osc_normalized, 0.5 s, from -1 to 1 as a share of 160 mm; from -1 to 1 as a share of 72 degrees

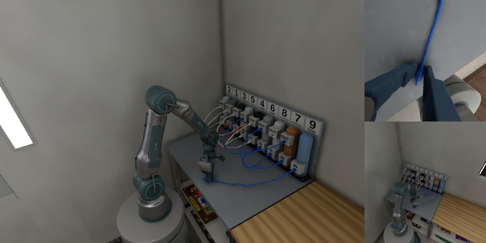R 351 -7 14, -23 -20 -95, -70 -64 31, 20. Base. Camera -55 -765 867, 33 82 -48, 89 -43 -13

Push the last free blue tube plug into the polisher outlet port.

[0.000, 0.000, 0.000, 0.000, 0.000, 0.000, 0.63, 0.000, 0.000, 0.000]
